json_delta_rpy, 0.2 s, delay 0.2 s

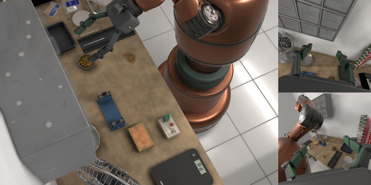R 425 -72 481, 3 97 -23, 100 -2 3, 138. L 408 528 507, 60 59 -54, 70 -71 1, 100. Camera 96 1083 1514, 9 -41 -91, -95 -32 5

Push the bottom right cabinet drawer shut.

{"done": true}
